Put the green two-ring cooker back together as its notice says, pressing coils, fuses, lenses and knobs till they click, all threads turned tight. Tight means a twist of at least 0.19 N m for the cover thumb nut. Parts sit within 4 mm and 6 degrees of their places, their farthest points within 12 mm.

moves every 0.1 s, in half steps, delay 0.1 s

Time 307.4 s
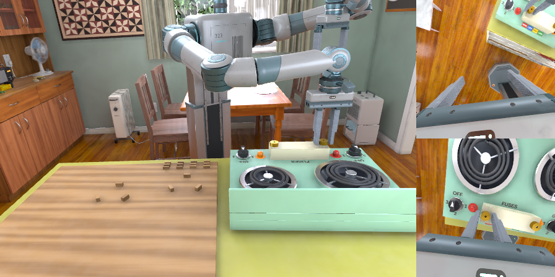C524 R590604455499600500402499479035e506542465 L619552535500600500412500453128e672500599

R498498502502364500500
R496498501502364500500
R496498501502364500500
R496498499502364500500
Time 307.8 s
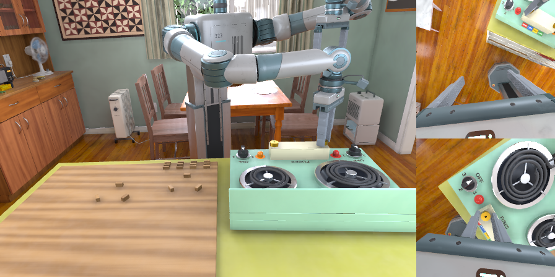C524 R590604455499600500449500414035e506539465 L620552535500600500412500453128e672500599

R498498502502364500500
R498498502500364500500
R498498502500366500500
R498498502502366500500
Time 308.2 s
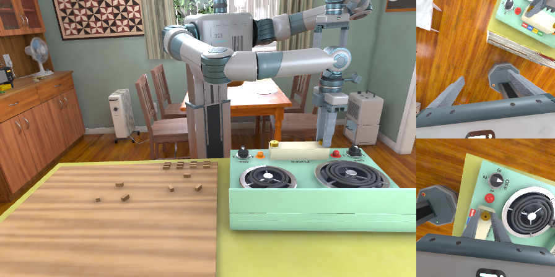C524 R590604455499600500529500404035e506537464 L619552535500600500412500453128e672500599

R498496502502364500500
R496498501502364500500
R496498501502364500500
R496498501502364500500
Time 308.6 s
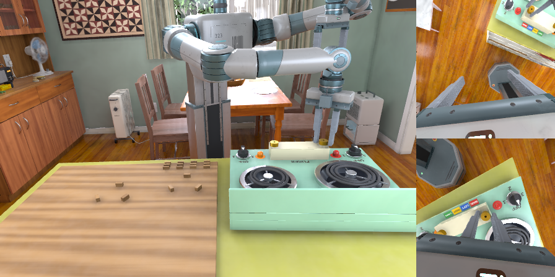C524 R590604455499600500590501456035e505535464 L619552535500600500412500453128e672500599

R498498502502364500500
R498498502500364500500
R498498502500364500500
R498498502502364500500
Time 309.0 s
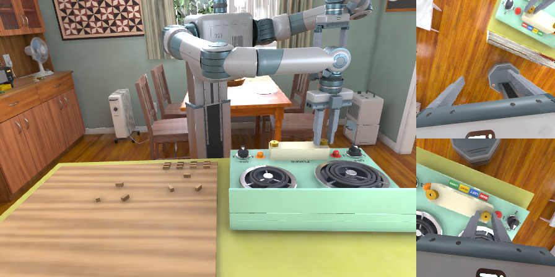C524 R590604455499600500593501537035e505534464 L619552535500600500412500453128e672500599

R496498501502364500500
R498498502502372500500
R498498502500410500500
R498498502500454500500
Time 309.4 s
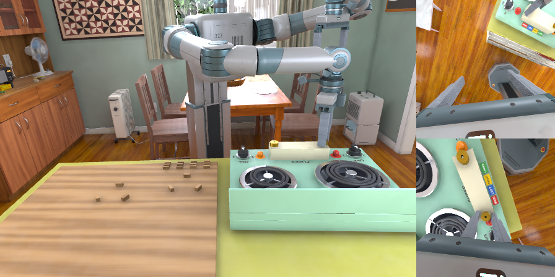C524 R590604455499600500539500592035e506533464 L619552535500600500412500453128e672500599

hold
hold
hold
R498496500500546500487e501512504
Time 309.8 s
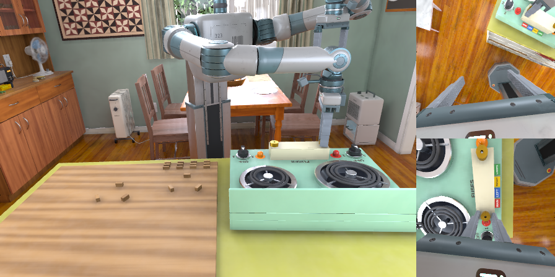C524 R590604455499600500527500596035e506532464 L619552535500600500412500453128e672500599

R498496502498592500500
R498498502498624500500
R496498501498634500500
R496498501498636500495
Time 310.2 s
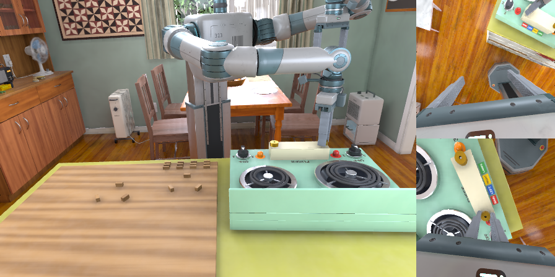C524 R590604455499600500572501569027e506534464 L619552535500600500412500453128e672500599

R496498499498636500500
R496498499498636500500
R496498499498636500500
R496498499498636500500
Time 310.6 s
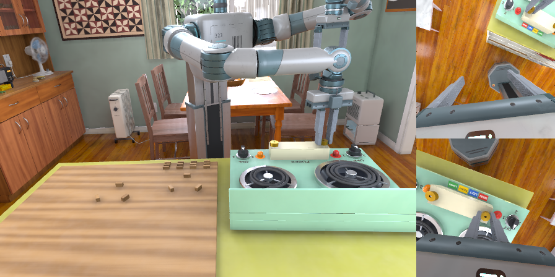C524 R590604455499600501600501494026e506536464 L620552535500600500412500453128e672500599

R496498501498636500500
R496498501498636500500
R496498501498636500500
R496496501498636500500
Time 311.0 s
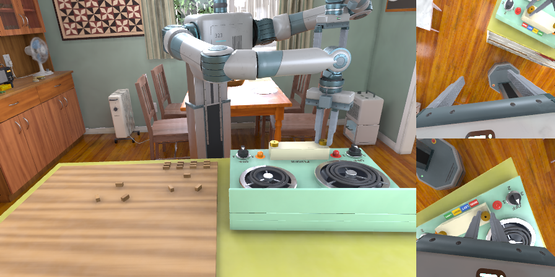C524 R590604455499600501563501422026e505537464 L620552535500600500412500453128e672500599

R496496501498636500500
R496496501498636500500
R496496501498636500500
R496496501498636500500
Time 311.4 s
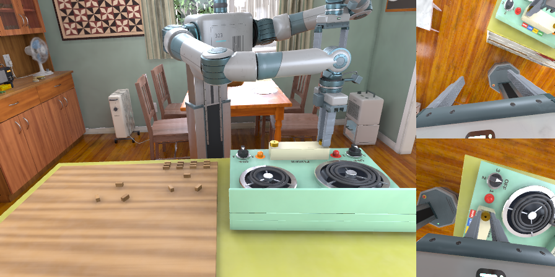C524 R590604455500600501485501401026e505539464 L620552535500600500412500453128e672500599

R496496501498630500500
R496496501498604500500e507516505
R496496501498576502500
R496496501498556502500
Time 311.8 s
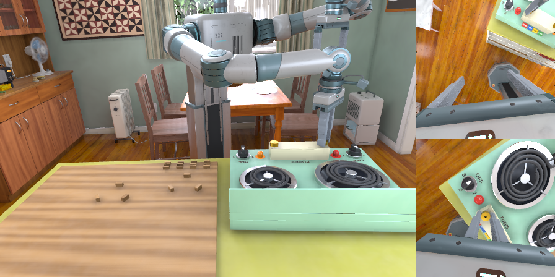C524 R590604455500600500424500435026e505541465 L620552535500600500412500453128e672500599

R496496501500548500500
R496496501500544500500
R496496501500550500500
R496496501498574500500
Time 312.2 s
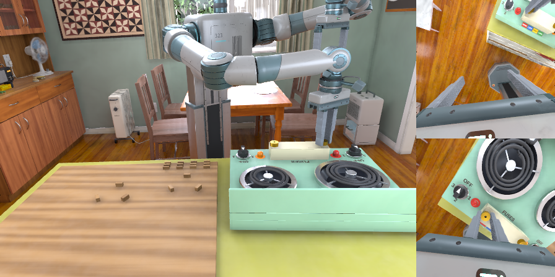C524 R590604455499600500408500461026e506542465 L620552535500600500412500453128e672500599

R496496501498604500500
R496496501498624500500
R496496501500634500500
R496496501500636500500
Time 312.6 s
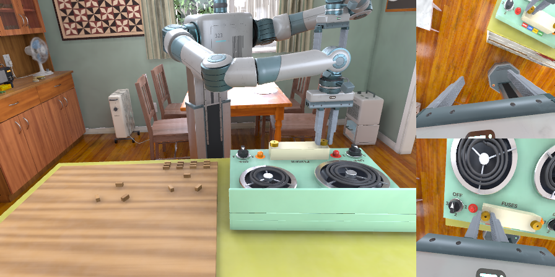C524 R590604455499600500402499522026e506544466 L620552535500600500412500453128e672500599

R496496501498636500500
R498496502498636500500
R498496502498628500500
R498496502498590500500
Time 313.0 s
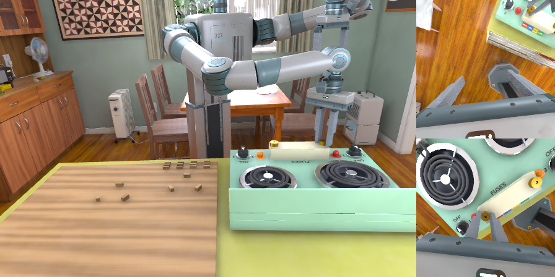C524 R590604455499600500450499587026e506547467 L620552535500600500412500453128e672500599

R498496502500546500500
hold
hold
hold
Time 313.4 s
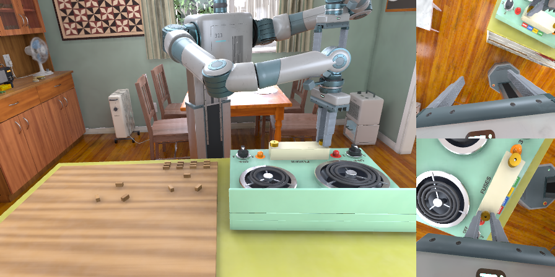C524 R590604455499600500478500598026e507548467 L619552535500600500412500453128e672500599

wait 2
R498496502500454500510
R498496502500408500509
R496496501500376500500
R496498501502366500500
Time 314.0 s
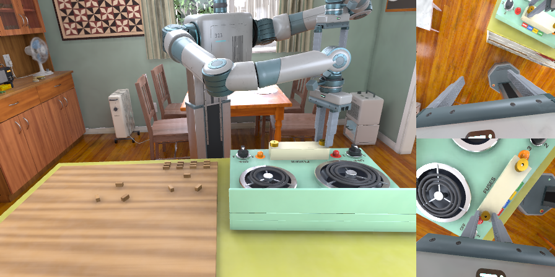C524 R590604455499600500447500585035e506546466 L619552535500600500412500453128e672500599

R496498501502364500500
R496498501502364500500
R498500502500364500500
R498498500500364500500e502494500
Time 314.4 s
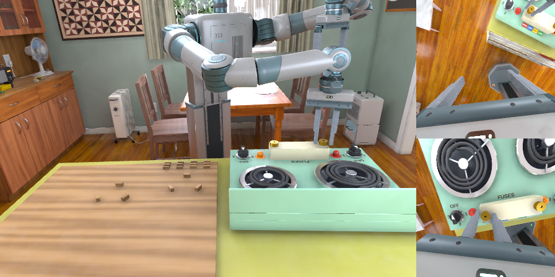C524 R590604455499600500402499519035e506543465 L619552535500600500412500453128e672500599

R498498502502364500500
R496498501502366500500
R496496501502364500500
R496498501502364500500
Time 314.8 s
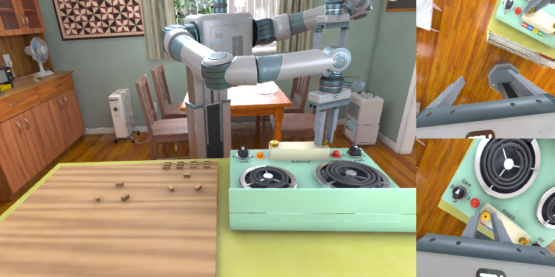C524 R590604455499600500419499441035e506541465 L620552535500600500412500453128e672500599

R498498502502364500500
R498498500502364498500
R498498502502364498500
R496498501502364500500
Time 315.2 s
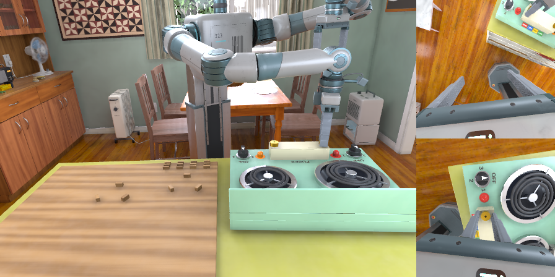C524 R590604455499600500489500401035e506538464 L620552535500600500412500453128e672500599

R496498501500364500500
R498496502500364500500
R498496502502364500500
R498498502502366500500
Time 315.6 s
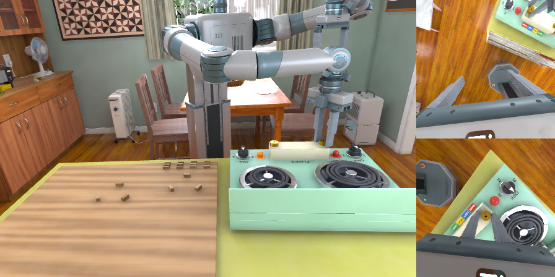C524 R590604455499600500566500425035e505536464 L619552535500600500412500453128e672500599

R498498502502366500500
R498498502502364500500
R496498501500364500500
R496498501500364500500
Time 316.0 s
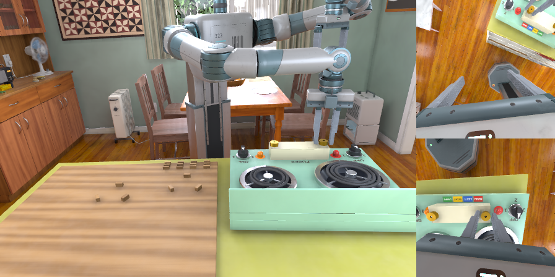C524 R590604455499600500600501497035e506535464 L619552535500600500412500453128e672500599

R496496501502364500500
R498496500502364500500
R498498500502364500500
R498500502500372500500
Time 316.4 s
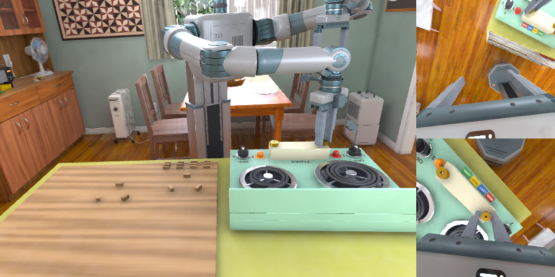C524 R590604455499600500570500571035e505533464 L619552535500600500412500453128e672500599

R498498502500410500500
R498498502500454500500
hold
hold
